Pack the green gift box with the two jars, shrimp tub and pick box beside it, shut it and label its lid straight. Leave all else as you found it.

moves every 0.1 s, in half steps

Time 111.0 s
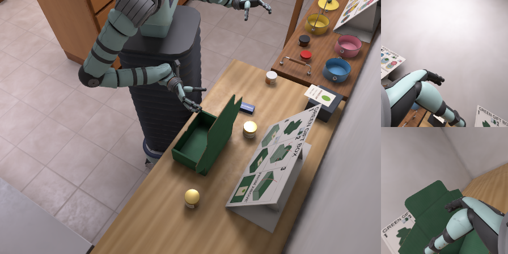C557 R501730432597512479480495402081t513490603i518589604m503590605e401702442 L562704522516509402405528488080t513510603i518411604m503411605e476719605

R502498500 L502498500
B498498499
B494492495
B487485490
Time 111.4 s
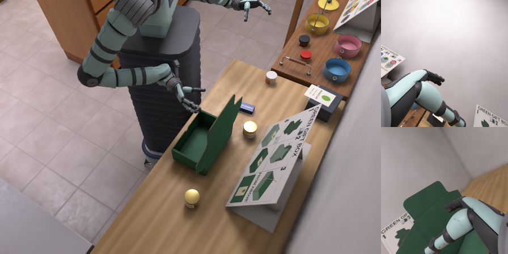C557 R499730431597512478479495402081t513490603i518589604m503590605e399702441 L561705520514509401405528488080t513510603i518411604m503411605e475719604

B480477485
B475470481
B470464476
B465459473
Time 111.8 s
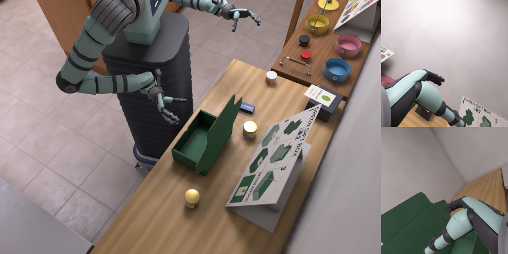C557 R478730416595512472472495404081t513490603i518589604m503590605e381702434 L545704502508509401404528495080t513510603i518411604m503411605e466719593

B460455471
B458452469
B456450467
B456449466
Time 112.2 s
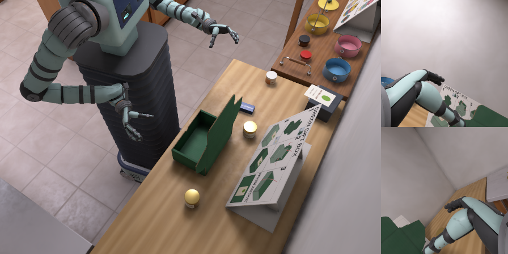C557 R445730399592512463463495407081t513490603i518589604m503590605e351702427 L520704478498509400404528504080t513510603i518411604m503411605e451719576

B456450466
B457452468
B460454470
R504496504 B464457472
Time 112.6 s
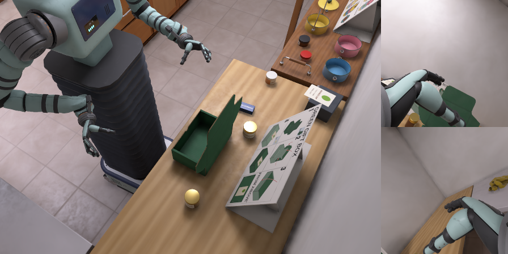C557 R409730385588512454454496411081t513490603i518589604m503590605e319702422 L492704455489509401405528513080t513510603i518411604m503411605e434719560

B468462475
B472468479
B478475483
B485482488
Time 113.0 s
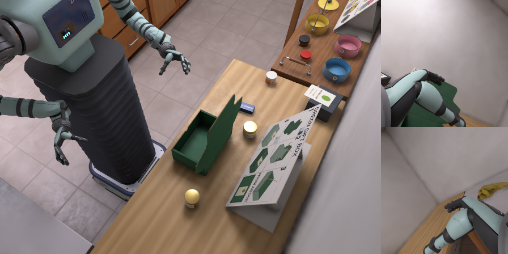C557 R387730378585512449449496414081t513490603i518589604m503590605e298702420 L474704443483509402406528519080t513510603i518411604m503411605e422719551

B491489493
hold
hold
hold
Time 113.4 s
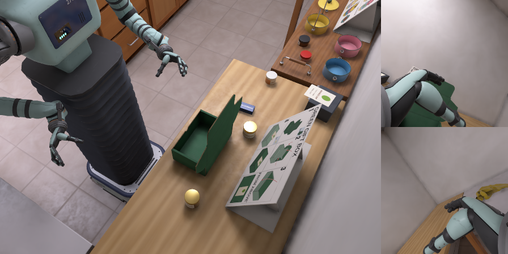C557 R385730377585512448448495414081t513490603i518589604m503590605e294702420 L473704442482509402406528520080t513510603i518411604m503411605e419719549

hold
hold
hold
hold
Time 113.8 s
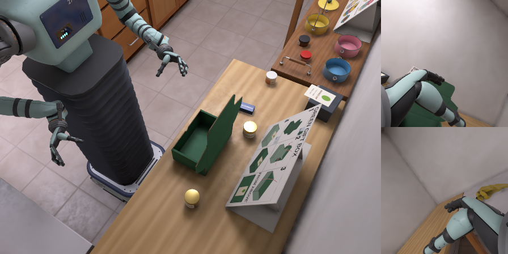C557 R385730377585512448448495414081t513490603i518589604m503590605e294702420 L472704442482509402406528520080t513510603i518411604m503411605e419719549

hold
hold
hold
L504500498502502500500
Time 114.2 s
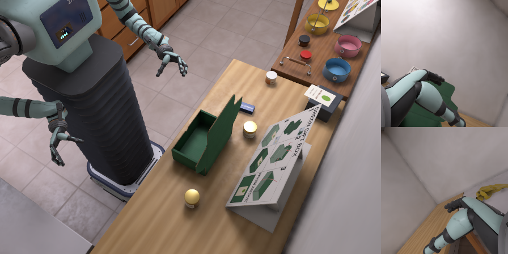C557 R385730377585512448448495414081t513490603i518589604m503590605e294702420 L473704442482509402406528520080t513510603i518411604m503411605e419719549

L506504496508506502500
L514512493516512507500e538492504
L528520494527516512500e566484510
L552528501539512514500e582478509
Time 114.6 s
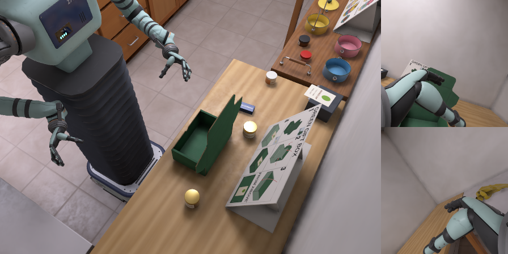C557 R385730377585512448448495414081t513490603i518589604m503590605e294702420 L476709441472523407407518533080t513510603i518411604m503411605e427717550

L581528513549502517500e592470508
L608520531555484519500e598458506
L633504550555464517500e596448504
L648478567547448513500e590442503
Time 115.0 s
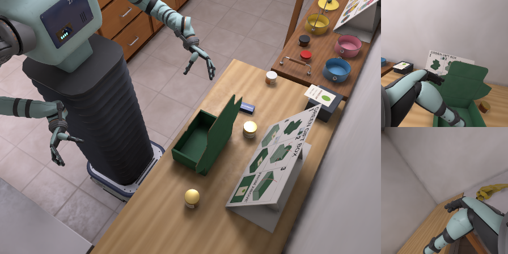C557 R385730377585512448448495414081t513490603i518589604m503590605e294702420 L502713450481555418402494519080t513510603i518411604m503411605e448708551

L648452577538438506500e582440503
L633436580526436500500e566446500
L606432573514442493500e550454501
L573444555508456492500e534466500
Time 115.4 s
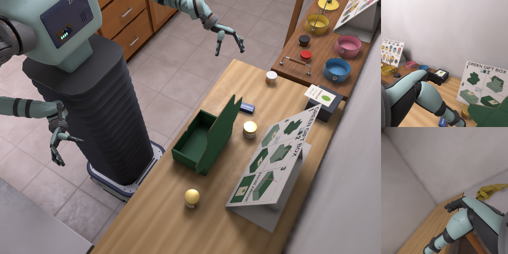C557 R386730377585512448448495414081t513490603i518589604m503590605e294702420 L530700467516567428404495474080t513510603i518411604m503410605e463696552

L536464530504476494500e516482499
L511484509
L500496500500498500500
hold
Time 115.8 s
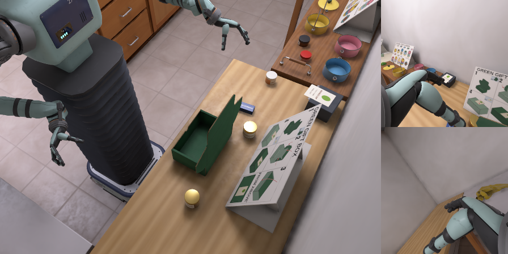C557 R385730377585512448448495414081t513490603i518589604m503590605e294702420 L534698470522568430406497467080t513510603i518411604m503410605e465693552

hold
hold
hold
L498496498
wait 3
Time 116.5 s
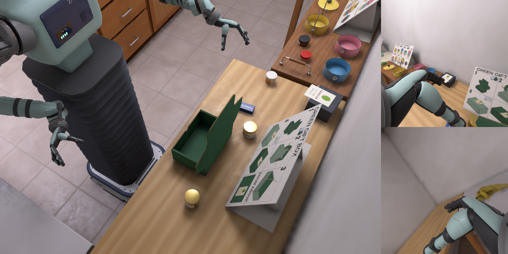C557 R385730377585512448448495414081t513490603i518589604m503590605e294702420 L533697469522568430406497467080t513510603i518411604m503410605e465694552

R504496498500498500500
R518492499496492496500
R540486498492482492500e513514485
R566480500489472489500e521520479
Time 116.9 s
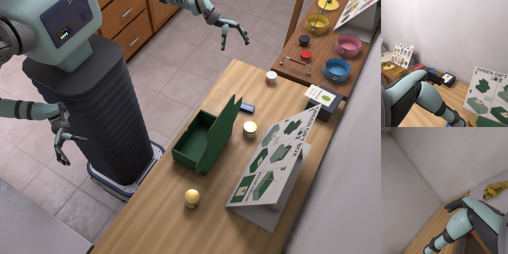C557 R392728378590507456457494410081t513490603i518589604m503590605e295703418 L533698469522568430406497467080t513510603i518411604m503410605e465694552

R590472505485460487500e532524464
R607464513481448485500e541526450
R621464521481440487500e552528441
R630466530479432491500e562526434
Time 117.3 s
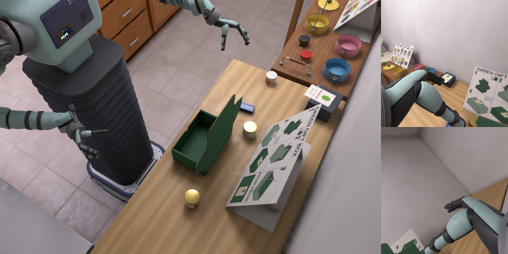C557 R417720383600493495494483402081t513490603i518589604m503590605e305709408 L533698469522568430406497467080t513510603i518411604m503410605e465694552

R634468538478426497500e573522426
R630478542477426509500e581516421
R624488540477428519500e587508417
R616496529474434530500e593498417
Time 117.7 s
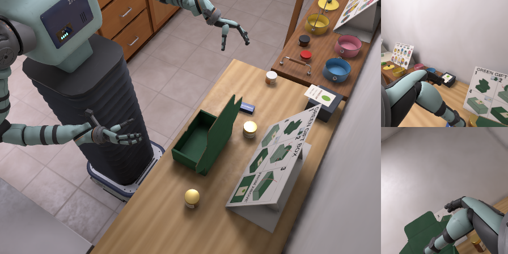C557 R446717393588504547546469417081t513490603i518589604m503590605e322714392 L534698469522568430406497467080t513510603i518411604m503410605e465694552

R606506508474446540500e597488418
R597508486471460548500e599478422
R587504461469474554500e598470430
R576496432469492556500e596460438
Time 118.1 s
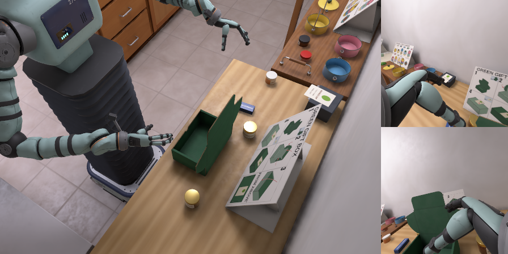C557 R466721388564545563576477439081t513490603i518589604m503590605e344709375 L534698469522568430406497467080t513510603i518411604m503410605e465694552

R565482416471506552500e589454445
R554466405471518546500e583448453
R542454400472526540500e575448460
R532442402474530532500e566448466
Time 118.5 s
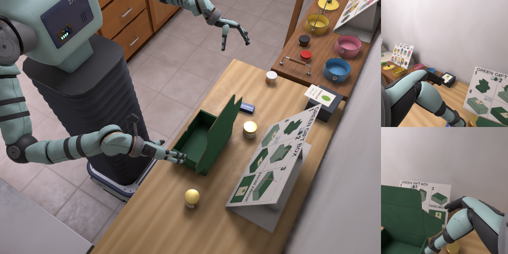C557 R477714366551575542572489432081t513490603i518589604m503590605e362698364 L534698469522568430406497467080t513510603i518411604m503410605e465694552

R521438411476532525500e556452473
R513440425479530517500e545458481
R508446440483526511500e535466486
R503460458490520507500
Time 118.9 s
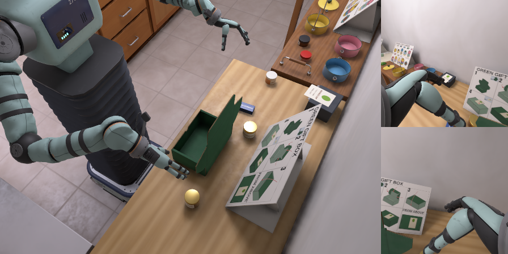C557 R480703350549585521558487419081t513490603i518589604m503590605e372689359 L534698469522568430406497467080t513510603i518411604m503410605e465694552

R499476478494512504500
R498488492
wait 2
R496498502
hold
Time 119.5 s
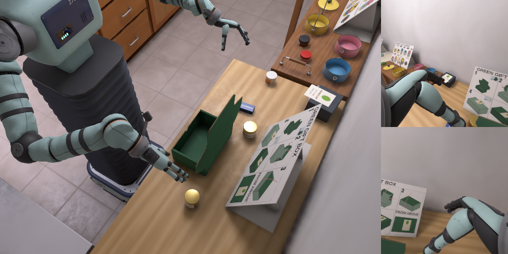C557 R480701348548586518555486418081t513490603i518589604m503590605e374687358 L534698469522568430406497467080t513510603i518411604m503410605e465694552

R498500502 L498500500
R498506502e504514504 L498506500e496518492
R498516502e506528508 L498516502e493536488
R498528500e506540508 L498526500e493548486
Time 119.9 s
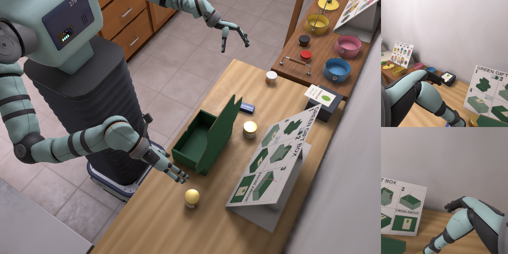C557 R480704348548586518555486418081t513490603i518589604m503590605e374690359 L534701469522568430406497467080t513510603i518411604m503410605e464698551

R498534500e506548508 L498534500e493554486
R498542500e506554508 L498544500e491560487
R498546500e506556508 L498546500e491560487
R498546502e504554506 L498544500e493556488
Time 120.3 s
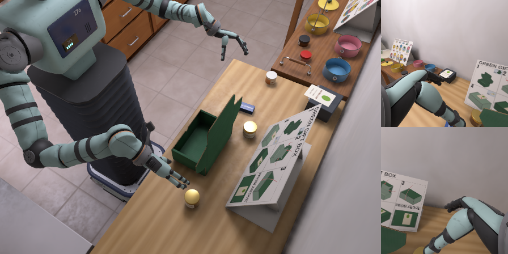C557 R480715348548586518555486418081t513490603i518589604m503590605e374702361 L534712469522568430406497467080t513510603i518411604m503410605e462710548

R498540502e504548504 L498538500e497552490
R498536500e506546502 L498536502e498550492
R498536500e506548502 L498538502e498550492
R498536502e506548502 L496536500e500550492
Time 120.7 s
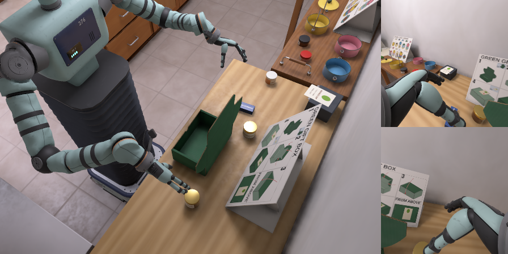C557 R480725348548586518555486418081t513490603i518589604m503590605e375713362 L534721469522568430406497467080t513510603i518411604m503410605e461722546

R498536502500500500500e506548502 L498536500e500550492
R498538500e506548502 L498538500e498550492
R498538500e506546500 L498536500e500548492
R498534502e506546500 L498534500e502548492
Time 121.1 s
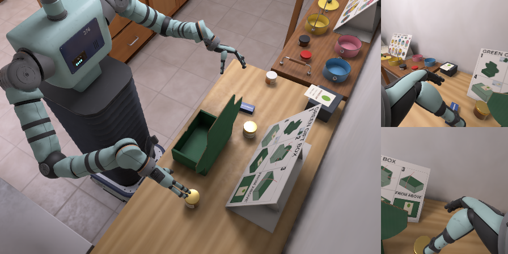C557 R480733348548586518555486418081t513490603i518589604m503590605e375724362 L534729469522568430406497467080t513510603i518411604m503410605e461732545

R498536502500500500500e506548500 L498536500e500550492
R498538500e506548500 L498538502e500550492
R498538500e506550500 L498540502e500550492
R498536502e506550500 L498538500e501550490
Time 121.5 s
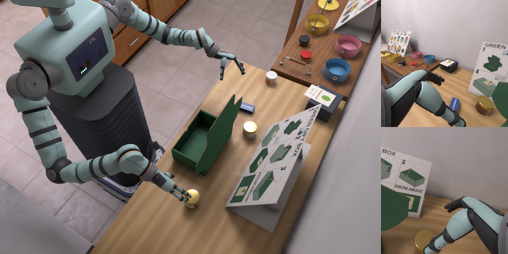C557 R480743348548586518555487418081t513490603i518589604m503590605e376735362 L534739469522568430406497467080t513510603i518411604m503410605e461744543

R498538502e506550500 L498538500e501550490
R498540500e506550500 L498538500e501550490
R498536500e508550500 L498536502e501550488
R498534502e508550500 L498532502e503550488
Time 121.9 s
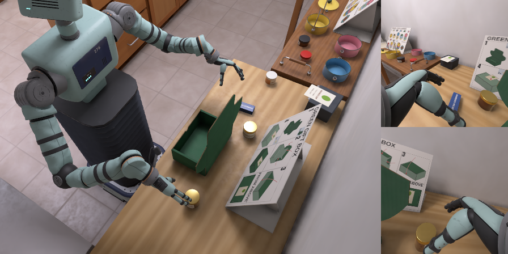C557 R480752348548586518555487418081t513490603i518589604m503590605e377746362 L534748469522568430406497467080t513510603i518411604m503410605e460755541

R498534502e508552500 L498534500e503552488
R498530502e510552501 L498530500e505552486
R498522500e512548499 L498522502e507548484
R498510500e510532501 L498510502e503534484
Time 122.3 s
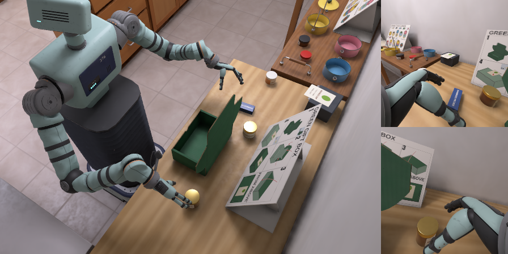C557 R480758348548586518555487418081t513490603i518589604m503590605e379757362 L534754469522568430406497467080t513510603i518411604m503410605e461766539

Re506514504 Le499516486
R496496502
hold
R498500502
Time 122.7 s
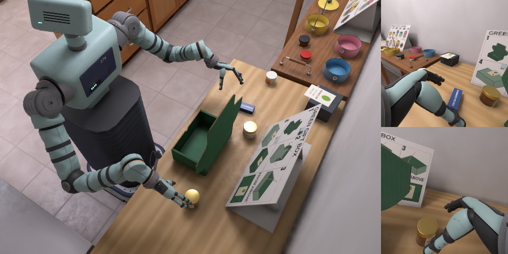C557 R480757348548586518555486418081t513490603i518589604m503590605e380759362 L534754469522568430406497467080t513510603i518411604m503410605e461768537

hold
R502504500t500502501i500498501m500497500 L498500500500498500500t500498501i500502501m500503500
R510520503t500505501i500495501m500495500 L500500498502492500500t500492501i500508501m500508500
R522538503m500495500 L502504496504484502500t500489501i500511501m500512500
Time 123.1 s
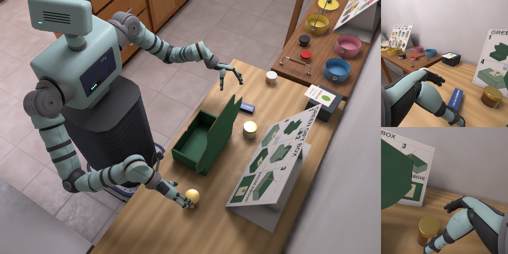C557 R482761348548586518555487418080t513493604i518585605m503586605e380759363 L534754469525568431407497463077t513506604i518416606m503416605e461768536

R528548506498500498500t500505500i500494500m500495500 L502508492506476504500t500488500i500512500m500512500
R530550508t500503501i500499500m500499500 L505510490508468506500t500488500i500511500m500512500
R524546507500500500500t500508501i500496501m500498500 L505512490508466506500t500497500i500502500m500501500
R518534507t500505500i500496500m500495500 L502514492510466507500t500491500i500506500m500504500
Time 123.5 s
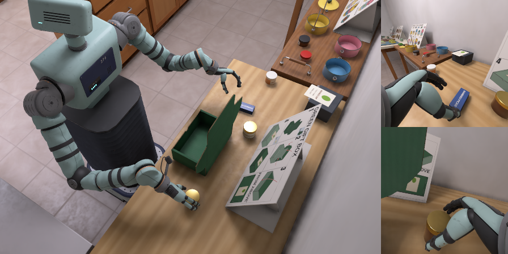C557 R488771349548586518555486418071t513499605i518581606m503583605e383761367 L536757467536573442418495443056t513495605i518427606m503426605e461771524

R510518507t500503500 L500514494510466507500t500497500i500503500m500503500
Rt500501499m500495500 L500514492508466506500t500495500i500502500m500503500e500502438
Rt500503500i500496500m500495500 L500514492508464506500t500501500i500501500m500502500e500498438
Ri500495500m500495500 L500512492510466507500t500501500e500496438
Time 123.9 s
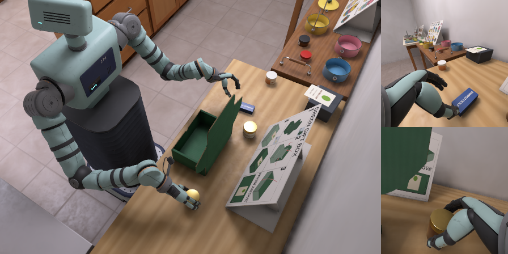C557 R489773350548586518555486418061t513502605i518576605m504576605e384762368 L537761466545579458437495423049t513491605i518430606m504429605e461772511

Rt500504500m500495500 L502512492510468507500m500501500e500492440
Rt500504500i500501500m500495500 L504512492508470506500e499490446
R498498502m500495500 L502510494506476504500
Rt500504500m499500500 L502510496504484502500
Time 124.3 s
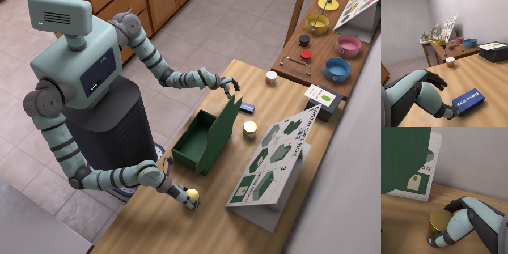C557 R489773350548586518555486418056t513505605i518576605m504572605e384762368 L538764465549582472453498412049t513492605i518430605m504429605e460770499

Rt500502500i500497500m500499500 L502504500502492500500
Rt500507500i500494500m500498500 L500500502
Rt500511500i500491500m500495500
Rm500495499
Rt500512499i500492500m500494499
hold
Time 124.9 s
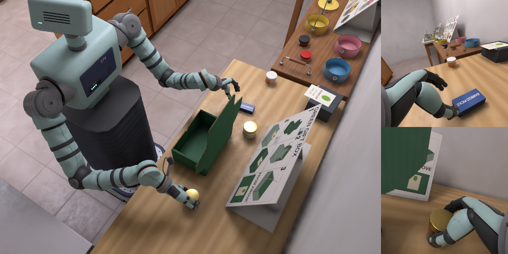C557 R489773350548586518555486418052t514507605i518572605m503572605e384762368 L538765465550583474455498411049t513492605i518430605m504429605e460770498

R498496502
R496494504 L498496504
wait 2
L498498502
hold
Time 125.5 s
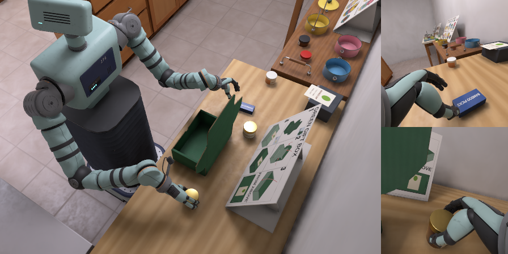C557 R489773350548586518555486418052t513507605i518572606m503572605e383762368 L538765465550583474455498411049t513492605i518430605m504429605e460770498

L504508498
L516526493
L525540487
L529546486
